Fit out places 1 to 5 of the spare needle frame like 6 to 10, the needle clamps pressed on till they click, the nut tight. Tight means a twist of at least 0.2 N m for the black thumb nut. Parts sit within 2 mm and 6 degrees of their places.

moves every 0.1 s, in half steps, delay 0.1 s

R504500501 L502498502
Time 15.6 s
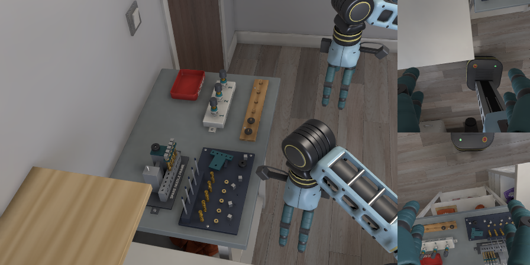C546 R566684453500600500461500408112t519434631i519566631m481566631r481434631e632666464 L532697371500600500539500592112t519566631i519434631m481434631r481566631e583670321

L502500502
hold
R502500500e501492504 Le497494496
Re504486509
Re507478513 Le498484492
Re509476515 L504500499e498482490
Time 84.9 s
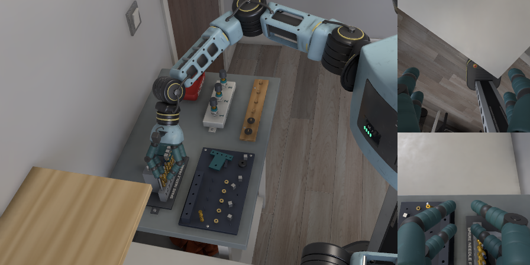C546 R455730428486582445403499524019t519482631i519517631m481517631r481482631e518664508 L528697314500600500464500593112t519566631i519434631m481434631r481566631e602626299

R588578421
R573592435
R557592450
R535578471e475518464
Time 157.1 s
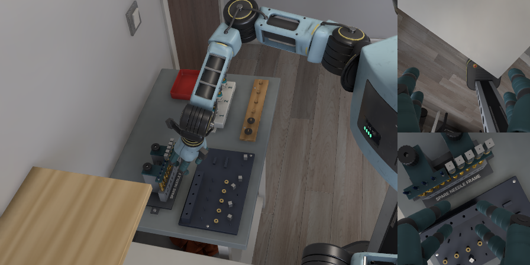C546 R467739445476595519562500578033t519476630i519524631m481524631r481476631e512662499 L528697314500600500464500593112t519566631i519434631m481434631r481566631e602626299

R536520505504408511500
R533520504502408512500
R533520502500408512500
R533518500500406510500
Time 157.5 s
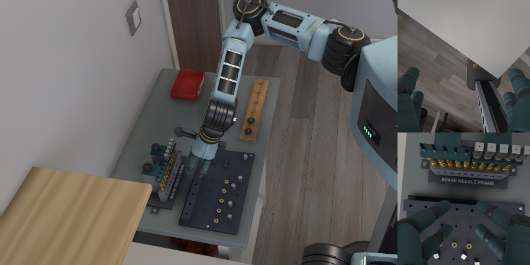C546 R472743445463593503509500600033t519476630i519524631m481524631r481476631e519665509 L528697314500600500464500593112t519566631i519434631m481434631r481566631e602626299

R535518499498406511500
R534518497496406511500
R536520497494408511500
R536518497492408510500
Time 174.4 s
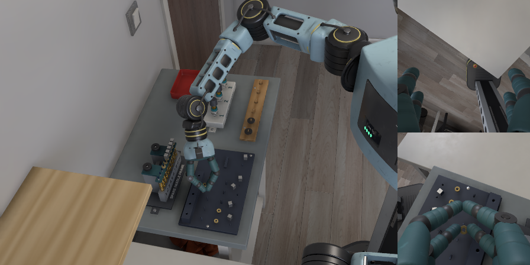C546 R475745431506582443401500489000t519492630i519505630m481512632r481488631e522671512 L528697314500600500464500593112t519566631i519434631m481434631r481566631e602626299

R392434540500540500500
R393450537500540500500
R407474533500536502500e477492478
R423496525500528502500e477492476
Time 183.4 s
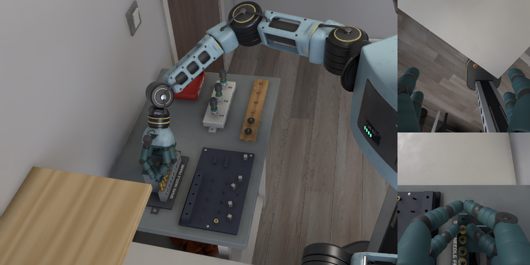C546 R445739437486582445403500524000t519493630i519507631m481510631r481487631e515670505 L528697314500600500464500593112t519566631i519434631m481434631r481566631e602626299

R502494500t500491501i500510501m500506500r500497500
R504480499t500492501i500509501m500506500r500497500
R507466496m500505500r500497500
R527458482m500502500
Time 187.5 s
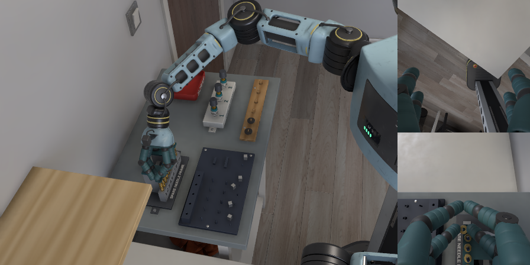C546 R445734433487582444403500523000t519494630i519507630m481511631r481488631e514668504 L528697314500600500464500593112t519566631i519434631m481434631r481566631e602626299

R502498502
hold
hold
hold
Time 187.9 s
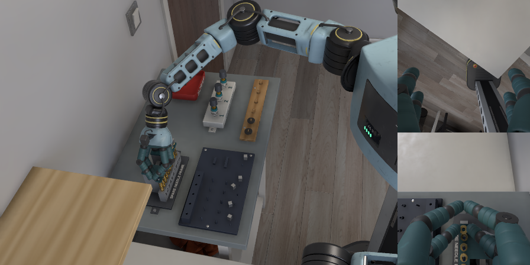C546 R444734433486582444403500524000t519494630i519507630m481511631r481488631e514668503 L528697314500600500464500593112t519566631i519434631m481434631r481566631e602626299

R502508500
R502518502
R502522502
R502522502
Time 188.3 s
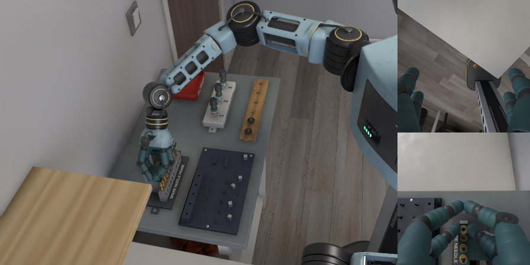C546 R444737433486582444403500524000t519494630i519507630m481511631r481488631e514668503 L528697314500600500464500593112t519566631i519434631m481434631r481566631e602626299

hold
R504506499
hold
hold
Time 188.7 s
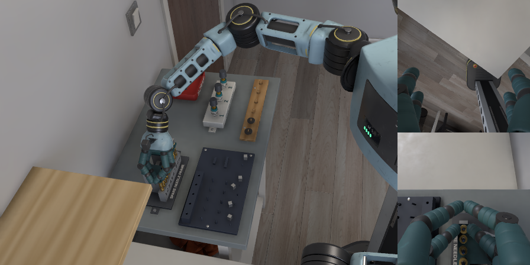C546 R444739433486582444403500524000t519494630i519507630m481512631r481488631e514669503 L528697314500600500464500593112t519566631i519434631m481434631r481566631e602626299

hold
hold
hold
hold
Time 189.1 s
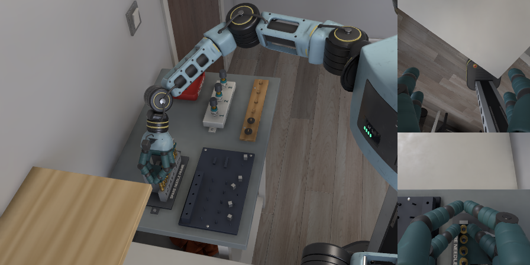C546 R444739433486582444403500524000t519494630i519507630m481512631r481488631e514669503 L528697314500600500464500593112t519566631i519434631m481434631r481566631e602626299

hold
hold
hold
hold
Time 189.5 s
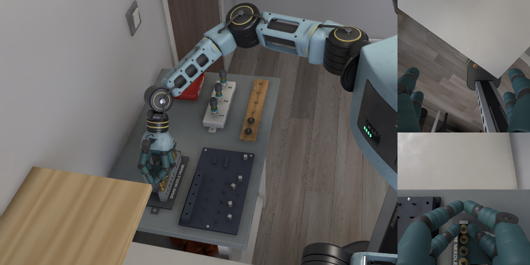C546 R444739433486582444403500524000t519494630i519507630m481512631r481488631e514669503 L528697314500600500464500593112t519566631i519434631m481434631r481566631e602626299

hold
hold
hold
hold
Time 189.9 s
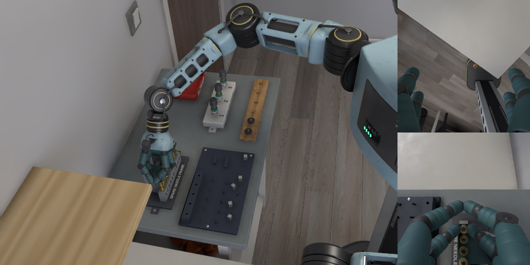C546 R444739433486582444403500524000t519494630i519507630m481512631r481488631e514669503 L528697314500600500464500593112t519566631i519434631m481434631r481566631e602626299

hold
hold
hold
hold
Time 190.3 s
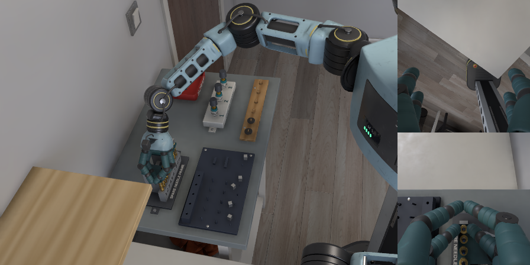C546 R444739433486582444403500524000t519494630i519507630m481512631r481488631e514669503 L528697314500600500464500593112t519566631i519434631m481434631r481566631e602626299

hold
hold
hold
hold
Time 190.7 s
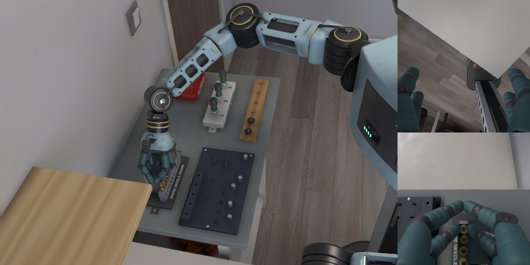C546 R444739433486582444403500524000t519494630i519507630m481512631r481488631e514669503 L528697314500600500464500593112t519566631i519434631m481434631r481566631e602626299

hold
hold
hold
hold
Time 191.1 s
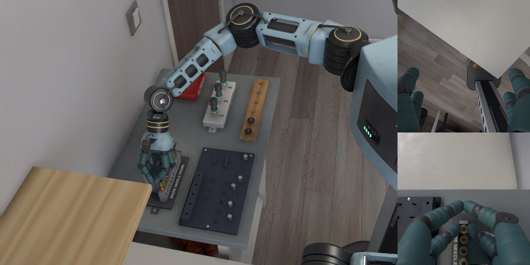C546 R444739433486582444403500524000t519494630i519507630m481512631r481488631e514669503 L528697314500600500464500593112t519566631i519434631m481434631r481566631e602626299

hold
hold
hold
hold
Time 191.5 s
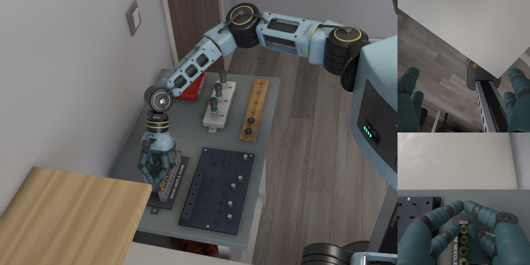C546 R444739433486582444403500524000t519494630i519507630m481512631r481488631e514669503 L528697314500600500464500593112t519566631i519434631m481434631r481566631e602626299

R502496502t500499500i500499499m500496498r500504498
Rt500494500i500505500m500501499r500499499
R502494500t500490501i500510501m500505500r500495500
Ri500510501m500505500r500495500
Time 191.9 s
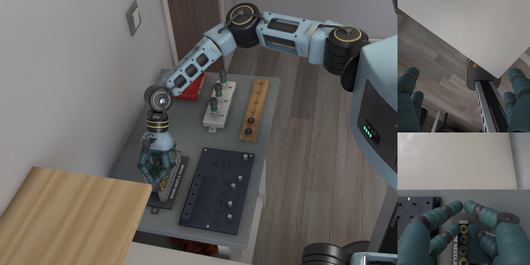C546 R444739433486582444403500524003t519490630i519509630m481513631r481487631e514669503 L528697314500600500464500593112t519566631i519434631m481434631r481566631e602626299

R502492500
R502482500t500498500
R507470503502504500500
R528464507511516496500
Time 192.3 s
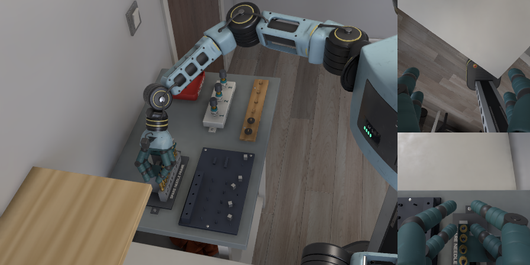C546 R444737433486582445403500524018t519483631i519517631m481517631r481483631e514669503 L528697314500600500464500593112t519566631i519434631m481434631r481566631e602626299

R553466512523532491500
R581490519536550485500
R599518525544564477500
R607540528547570470500e499474496
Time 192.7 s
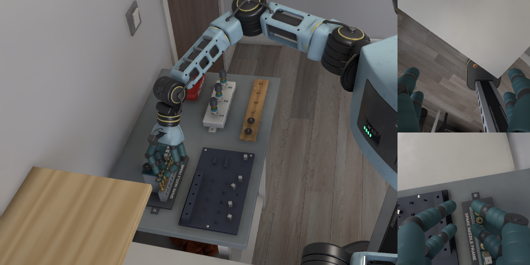C546 R454733436482590462410501545019t519483631i519517631m481517631r481483631e518664508 L528697314500600500464500593112t519566631i519434631m481434631r481566631e602626299

R610550529546574464500
R612552529543574459500e478498474
R614552529538574454500e479512476
R618550528531574449500
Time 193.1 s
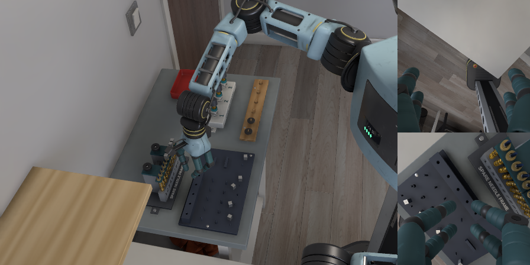C546 R474742442493600494440501580019t519483631i519517631m481517631r481483631e517661507 L528697314500600500464500593112t519566631i519434631m481434631r481566631e602626299

R617548526526574446500
R619544523519574443500
R612542521513570444500
R591542515505556454500
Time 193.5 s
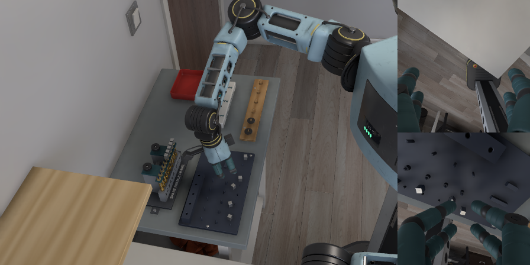C546 R495751447525597504482500598019t519483631i519517631m481517631r481483631e515664505 L528697314500600500464500593112t519566631i519434631m481434631r481566631e602626299

R563538510502540467500
R536526505500522480500
hold
hold
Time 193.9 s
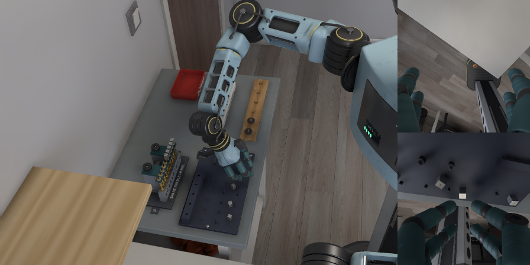C546 R506757448544590498505500600019t519483631i519517631m481517631r481482631e516669506 L528697314500600500464500593112t519566631i519434631m481434631r481566631e602626299

hold
hold
R502512500
R502522500
R502528500
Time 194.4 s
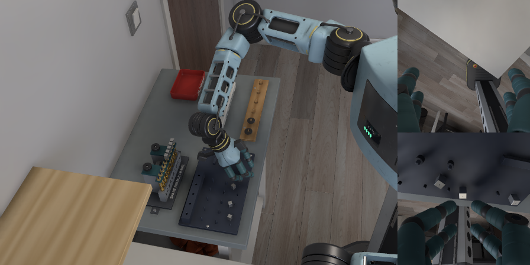C546 R506757448544590498505500600019t519483631i519517631m481517631r481482631e516669506 L528697314500600500464500593112t519566631i519434631m481434631r481566631e602626299

R502524500
hold
R502506500
hold
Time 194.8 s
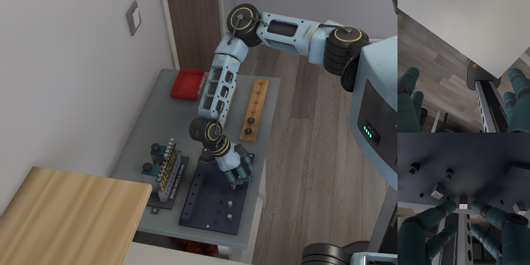C546 R506762448544590498505500600018t518483631i519517631m481517631r481482631e515671504 L528697314500600500464500593112t519566631i519434631m481434631r481566631e602626299

hold
hold
Rt500505500i500495500m500494500r500505500
hold
Rt500505500i500495500r500505500
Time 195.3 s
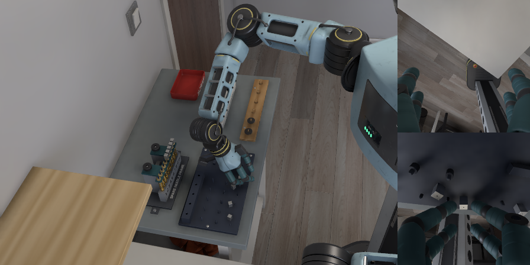C546 R506762448544590498505500600017t518484631i519517631m481516631r481483631e515671504 L528697314500600500464500593112t519566631i519434631m481434631r481566631e602626299

Rt500505500i500495500m500494500r500505500
Rt500505500i500495500m500494500r500505500
Rt500499500i500499500m500494500r500505500
Ri500500499m500495500r500505500
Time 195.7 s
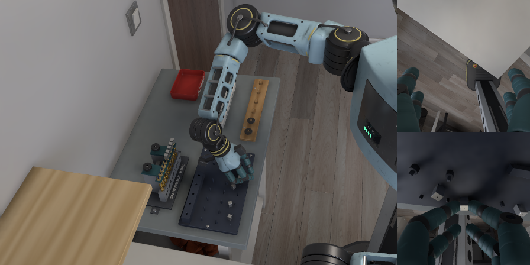C546 R506762448544590498505500600007t518489632i519513632m481509631r481490631e515671504 L528697314500600500464500593112t519566631i519434631m481434631r481566631e602626299

Rt500506497i500491496m500493497r500506497
Rt500518492i500476488m500480488r500520488
Rt500526486i500465478m500468476r500532477
R502490502t500527484i500461472m500466472r500534473
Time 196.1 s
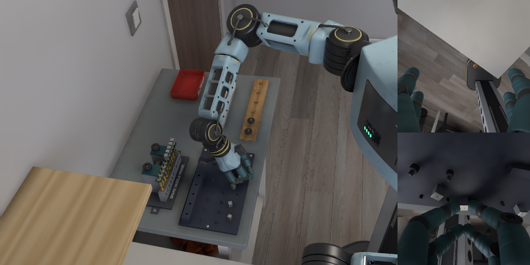C546 R506762448544590498505500600005t518490631i519512631m481505631r481493630e515671504 L528697314500600500464500593112t519566631i519434631m481434631r481566631e602626299

R502476502t500525485r500534474
R490458502500492500500m500467473
R468446502500476500500
R438440506500452500500
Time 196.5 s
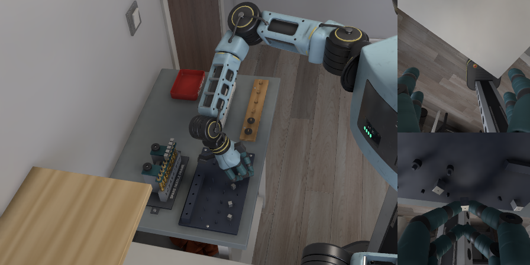C546 R505759448544590498504500600004t518492630i519511631m481504630r481494630e516670505 L528697314500600500464500593112t519566631i519434631m481434631r481566631e602626299

R412440507500432500500
R394440509500418500500
R386440510500414500500
R384440511500412500500e464474423
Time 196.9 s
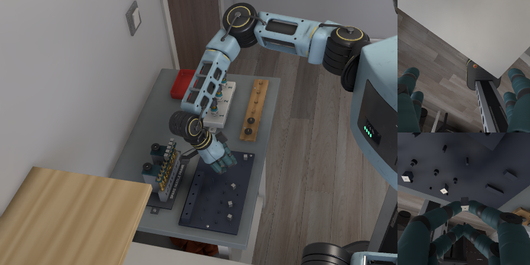C546 R491748450542590514468501595004t518492630i519511631m481504630r481494630e511666498 L528697314500600500464500593112t519566631i519434631m481434631r481566631e602626299

R384438511500412502500
R382442509500412502500
R382452509502412502500
R392468511502420502500
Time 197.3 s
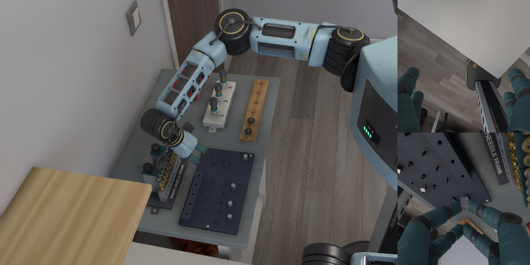C546 R469737452529590533424501565004t518492630i519511631m481504630r481494630e505662485 L528697314500600500464500593112t519566631i519434631m481434631r481566631e602626299

R408486510502434502500
R436498508500454502500
hold
R491500504
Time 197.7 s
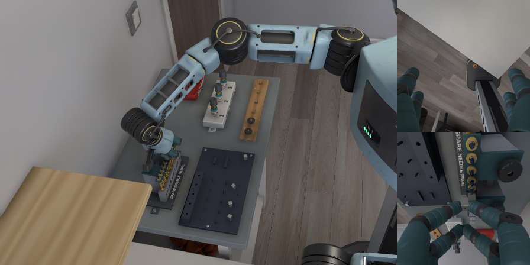C546 R452734454514590542404501528004t518492630i519511631m481504630r481494630e503662476 L528697314500600500464500593112t519566631i519434631m481434631r481566631e602626299

hold
hold
R502500502500500502500
hold
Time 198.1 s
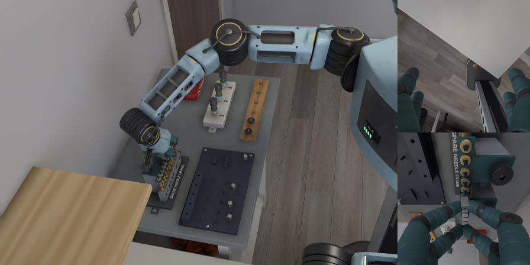C546 R450734454511590543403501524004t518492630i519511631m481504630r481494630e503662475 L528697314500600500464500593112t519566631i519434631m481434631r481566631e602626299

hold
R502498500
R502502502
R502510502
R503518504
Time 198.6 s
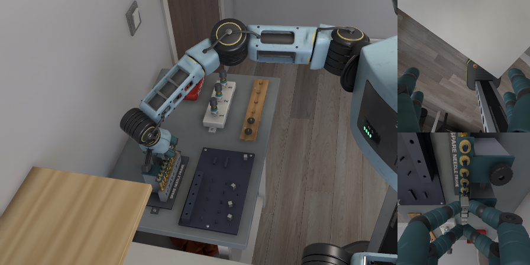C546 R450734454511590543403500524004t518492630i519511631m481504630r481494630e503662476 L528697314500600500464500593112t519566631i519434631m481434631r481566631e602626299

R502520502
R502518502
R502516502
R502514502
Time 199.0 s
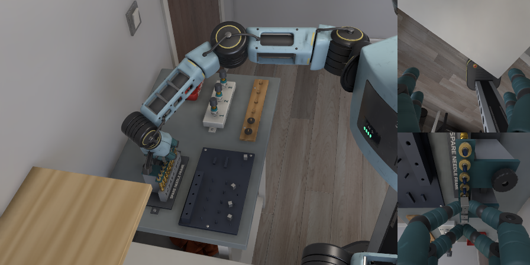C546 R450737454511590543403500524004t518492630i519511631m481504630r481494630e502664475 L528697314500600500464500593112t519566631i519434631m481434631r481566631e602626299

R502514502
R502516502
hold
hold
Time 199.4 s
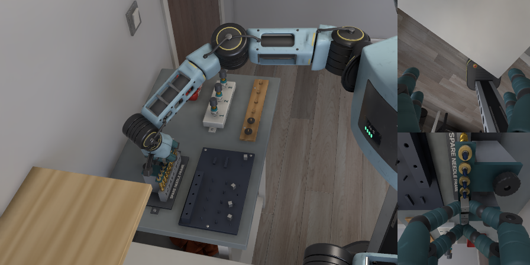C546 R450739454510590543403500524003t518492630i519511631m481504630r481494630e502665475 L529697314500600500464500593112t519566631i519434631m481434631r481566631e602626299

hold
R501506504
R503496504
R503486504
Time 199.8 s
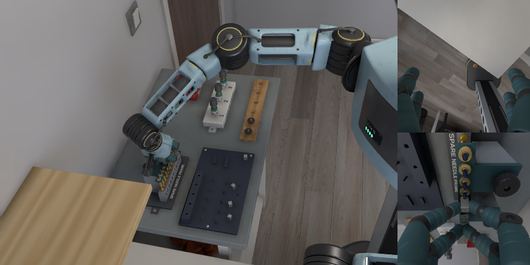C546 R450739454510590542403499524003t518492630i519511631m481504630r481494630e502665474 L528697314500600500464500593112t519566631i519434631m481434631r481566631e602626299

R503478504
R502474502
hold
hold
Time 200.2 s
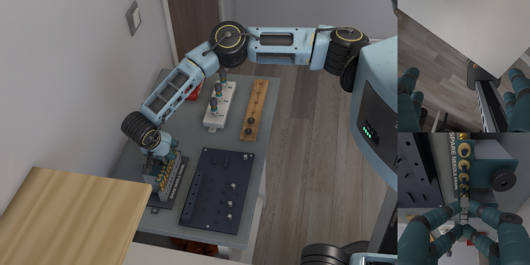C546 R450736454511590543403500524004t518492630i519511631m481504630r481494630e503663476 L528697314500600500464500593112t519566631i519434631m481434631r481566631e602626299

hold
R502500502
hold
hold
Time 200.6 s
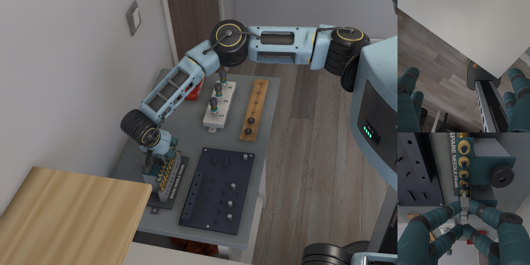C546 R450735454511590543403500524004t518492630i519511631m481504630r481494630e503663475 L528697314500600500464500593112t519566631i519434631m481434631r481566631e602626299

hold
R502506502t501522488i499463475m500470477r500531478
R502512502t501517492i499469481m500475483r500525484
R502518502t500514494i499473485m500479487r500521488
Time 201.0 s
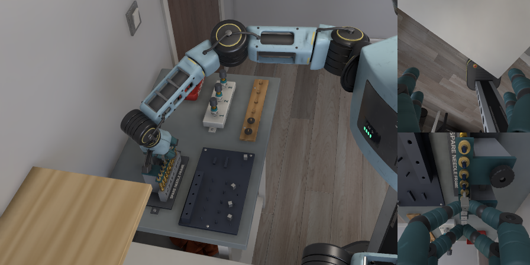C546 R450735454511590543403500524004t518492630i519511631m481504630r481494630e503663476 L528697314500600500464500593112t519566631i519434631m481434631r481566631e602626299

R502518502t500512495i499476488m500483490r500518490
Rt500511495i499479490m500485491r500515492
Rt500510496i499481491m500486493r500514493
R502502502i499482492m500487493r500512494
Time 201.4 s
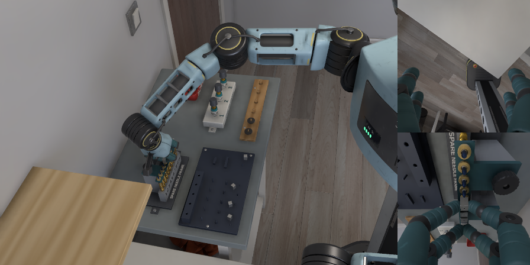C546 R450738454511590543403500524005t519491631i519511631m481505630r481494630e502665475 L528697314500600500464500593112t519566631i519434631m481434631r481566631e602626299

Rt500509497i499483493m500488494
Ri499484493m500489494r500511495
Rt500508497i499484493r500510495
Ri499485494m500490495
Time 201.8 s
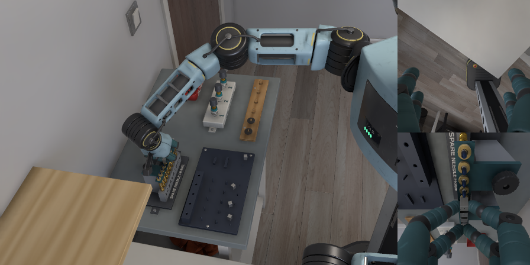C546 R450738454511590543403500524005t518490631i519511631m481505630r481494630e502665475 L528697314500600500464500593112t519566631i519434631m481434631r481566631e602626299

Rt500507497i499488495m500492496r500508496
Rt500503499i500495498m500497499r500503499
R502500502t500499500i500501500m500501500r500499500
Rt500497500i500503500m500503500r500497500
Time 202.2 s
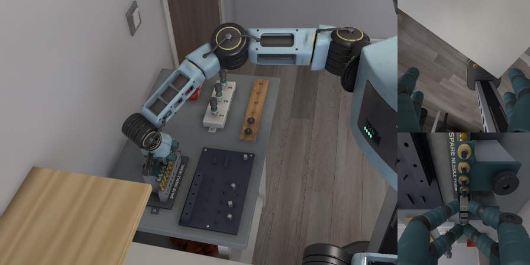C546 R450738454511590543403500524006t518490631i519512631m481505630r481493630e502665475 L528697314500600500464500593112t519566631i519434631m481434631r481566631e602626299

R502498502t500495500i500505500m500505500r500495500
R502496502t500494500i500506500m500508500r500493500
R502492502t500496500i500503500m500508501
R502476502i500500499r500495501
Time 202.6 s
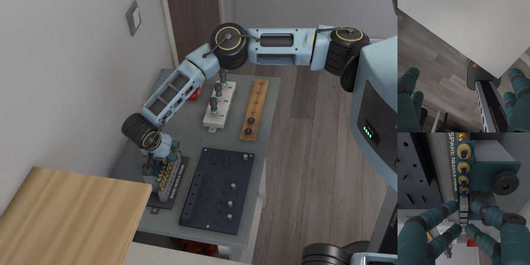C546 R450738454511590543403500524016t518485631i519517631m481510631r481488631e502665475 L528697314500600500464500593112t519566631i519434631m481434631r481566631e602626299

R506456499m500503500
R526448487500514500500i500499500
R552452473500530500500t500501500r500499500
R583476457500550500500e504480509
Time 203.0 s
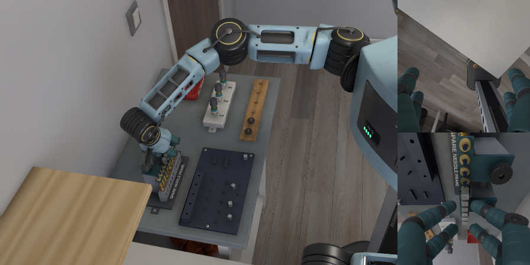C546 R451732454511590542403500526018t518483631i519517631m481516631r481484631e503662476 L528697314500600500464500593112t519566631i519434631m481434631r481566631e602626299

R605504445500566500500
R612534439500574498500
R612558439500576498500
R609570442500578498500
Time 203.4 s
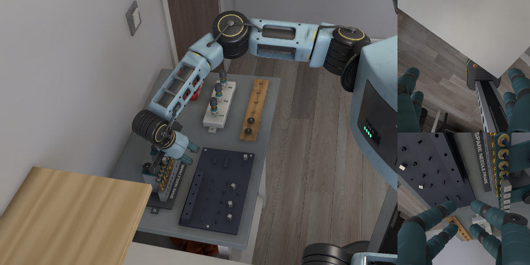C546 R467732444525590536419499558017t518484631i519517631m481516631r481484631e504660479 L528697314500600500464500593112t519566631i519434631m481434631r481566631e602626299

R607576442500578498500
R604576441498578498500
R601574441498574498500
R577570456498558498500
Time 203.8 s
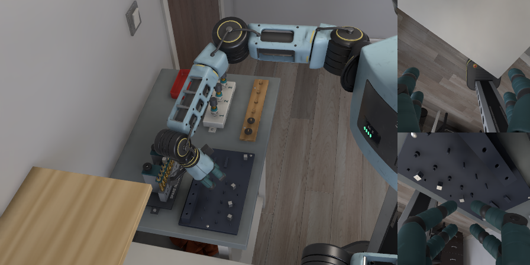C546 R486745433538590521454499589017t518484631i519517631m481516631r481483631e504666482 L528697314500600500464500593112t519566631i519434631m481434631r481566631e602626299

R551564471498538498500
R526544487
R511522496
hold
